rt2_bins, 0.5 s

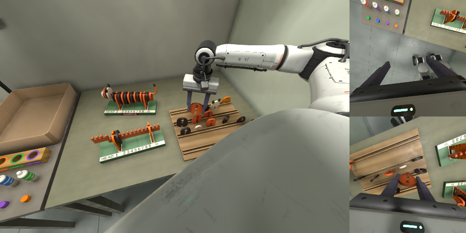R 405 -387 144, 0 0 -100, 77 64 0, 56. L 360 280 344, 0 0 -100, 0 -100 0, 128. Base. Head -38 49. Camera 131 -48 587, 51 -40 -76, -61 -79 0

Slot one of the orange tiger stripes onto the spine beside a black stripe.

0 154 204 137 130 127 56 162 128 128 128 128 128 128 0 128 128 128 128 128
